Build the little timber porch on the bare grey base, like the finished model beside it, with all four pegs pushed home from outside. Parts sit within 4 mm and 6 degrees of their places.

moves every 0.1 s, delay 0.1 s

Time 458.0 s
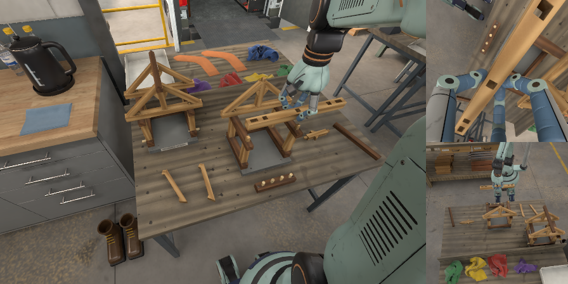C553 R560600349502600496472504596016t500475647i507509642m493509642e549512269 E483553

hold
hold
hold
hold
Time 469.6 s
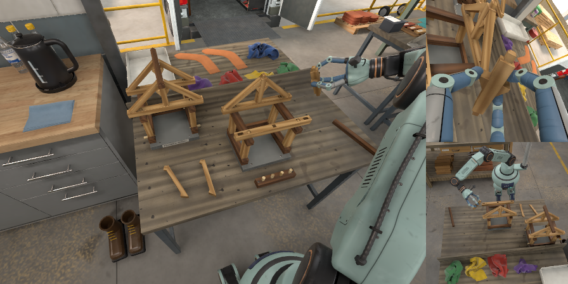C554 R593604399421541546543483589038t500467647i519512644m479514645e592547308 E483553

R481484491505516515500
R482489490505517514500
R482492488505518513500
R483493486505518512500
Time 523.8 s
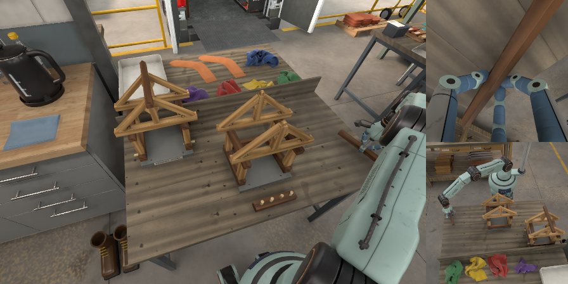C554 R668675372501600501581499558016t500478646i507510642m493510642e611580313 E483553

R480474502499472500500
R477474502499469500500
R476474502499468500500
R476473502499468500500
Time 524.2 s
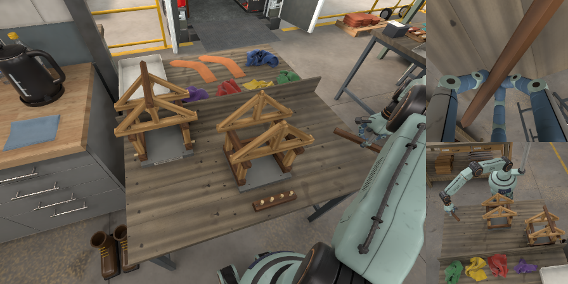C554 R659663372502600501549499587016t500478646i507510642m493510642e603566313 E483553

R478476501499472500500
R480479501500476500500
R485483502500482500500
R490488501499488500500
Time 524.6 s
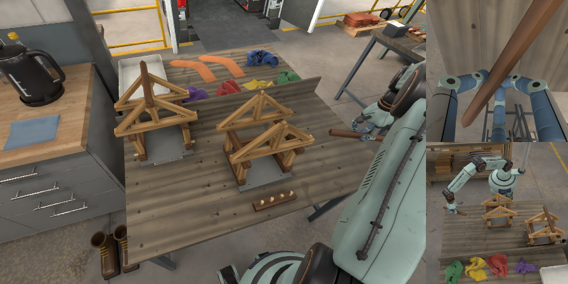C554 R650653373502600501510499599016t500478646i507510642m493510642e597556311 E483553

R495494500499494500500
hold
hold
hold
B498503500
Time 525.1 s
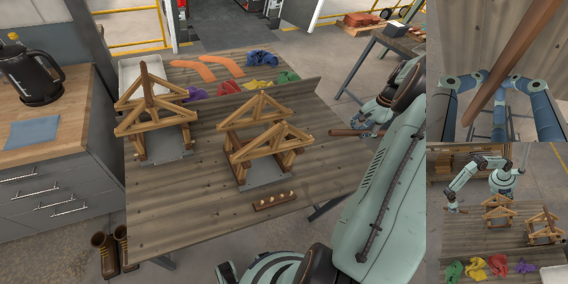C554 R648651373502600500502500600016t500478646i507510642m493510642e596555311 E483553

B495508500
B492513500
B489519500
B487523500
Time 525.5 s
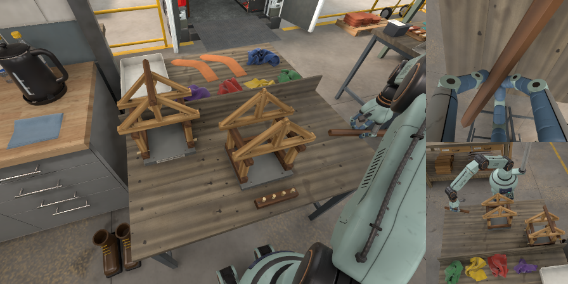C554 R648651373502600500502500600016t500478646i507510642m493510642e596555311 E483553

B484527500
B482530500
B481533499
B479535499
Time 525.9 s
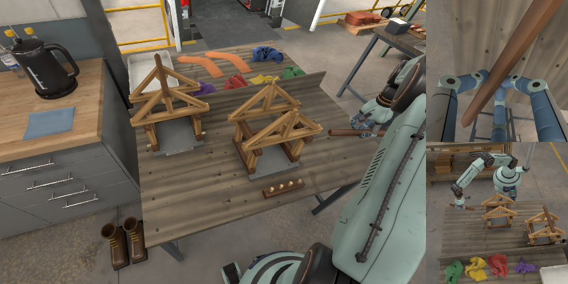C554 R648651373502600500503500600016t500478646i507510642m493510642e596555311 E483553

B479535500
R500500500 B479535500
B479535500
B480534500
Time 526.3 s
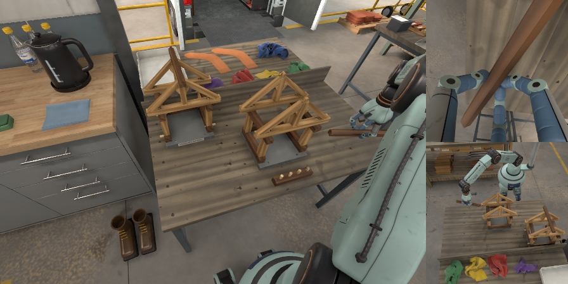C554 R648651373502600500503500600016t500478646i507510642m493510642e596555311 E483553

B481532500
B483528500
B486524500
B489519499
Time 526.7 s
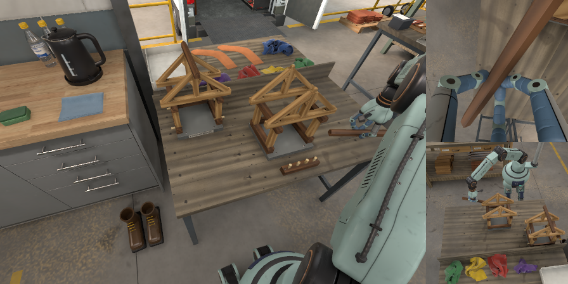C553 R648651373502600500503500600016t500478646i507510642m493510642e596555312 E483553

B492514499
B494510500
hold
hold
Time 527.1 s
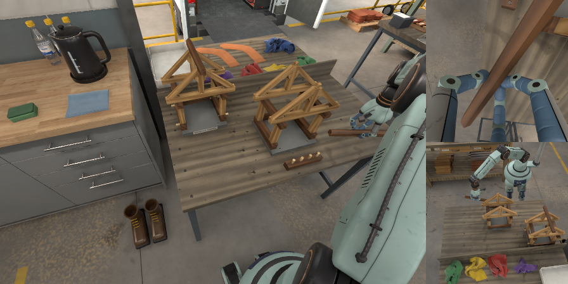C553 R648651374503600500503500600016t500478646i507510642m493510642e597555312 E483553

hold
hold
hold
R499492499500497500500
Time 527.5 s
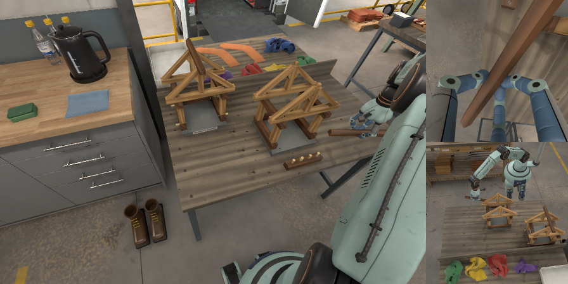C554 R648651373502600500503500600016t500478646i507510642m493510642e596555311 E483553

R499483499500493500500
R497473499500490500500
R495464498500486500500
R492455499499481500500
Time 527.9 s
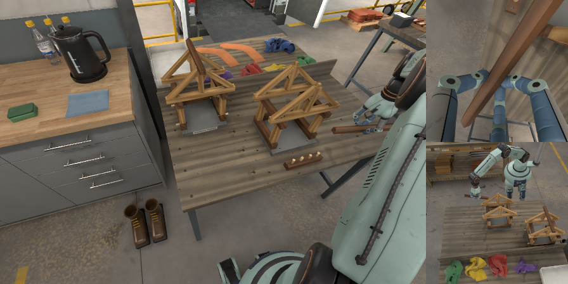C554 R647640373503600501487500599016t500477646i507510642m493510642e594549308 E483553

R488449500499477500500
R482447503499473500500
R476451506499471500500
R470459511499470500500
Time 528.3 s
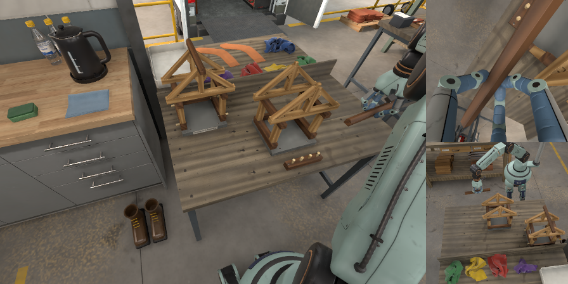C554 R639618374503600501450501586016t500477646i507510642m493510642e587540305 E483553

R464466515499469500500
R460473517499468500500
R458477519499468500500
R457480520499469500500
